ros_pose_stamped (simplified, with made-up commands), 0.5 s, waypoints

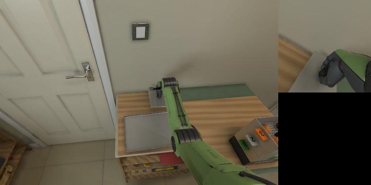R 686 -204 87, 0 0 -100, 99 -12 0, 21, tips 15 30 124, 24 65 125, 6 66 124, -10 43 56. Base. Camera 129 -9 741, 67 -8 -74, -11 -99 0
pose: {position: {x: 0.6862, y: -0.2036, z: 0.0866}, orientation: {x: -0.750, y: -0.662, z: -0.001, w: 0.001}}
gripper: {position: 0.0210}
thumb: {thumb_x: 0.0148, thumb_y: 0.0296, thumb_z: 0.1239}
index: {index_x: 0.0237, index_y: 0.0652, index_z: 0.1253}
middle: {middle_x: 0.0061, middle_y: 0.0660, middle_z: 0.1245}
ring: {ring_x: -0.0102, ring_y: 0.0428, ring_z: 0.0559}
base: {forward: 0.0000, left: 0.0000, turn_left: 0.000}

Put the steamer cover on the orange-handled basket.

pose: {position: {x: 0.6452, y: -0.2903, z: 0.1232}, orientation: {x: -0.827, y: -0.563, z: 0.000, w: 0.002}}
gripper: {position: 0.0061}
thumb: {thumb_x: 0.0158, thumb_y: 0.0400, thumb_z: 0.1209}
index: {index_x: 0.0228, index_y: 0.0596, index_z: 0.1238}
middle: {middle_x: 0.0060, middle_y: 0.0616, middle_z: 0.1230}
